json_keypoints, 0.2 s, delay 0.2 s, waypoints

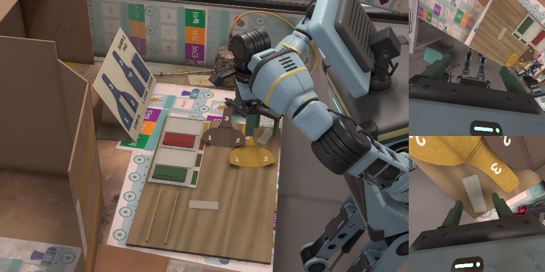R 197 -469 812, 1 1 -100, 75 -66 0, 65. L 432 69 1325, 0 0 -100, 0 -100 0, 110. Base. Camera 735 1190 2251, -13 -75 -65, -99 16 3
{"right": {"points": [196.4, -470.7, 931.6, 165.4, -440.9, 811.8, 229.2, -497.2, 811.5]}, "left": {"points": [432.4, 68.8, 1445.5, 432.7, 3.7, 1325.6, 432.3, 133.7, 1325.4]}, "base": [0.0, 0.0, 0.000]}

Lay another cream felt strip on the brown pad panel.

{"right": {"points": [192.1, -471.5, 905.9, 159.6, -442.8, 786.2, 225.5, -496.6, 785.6]}, "left": {"points": [432.9, 68.7, 1445.5, 433.1, 3.6, 1325.5, 432.9, 133.6, 1325.5]}, "base": [0.5, 0.4, 0.000]}
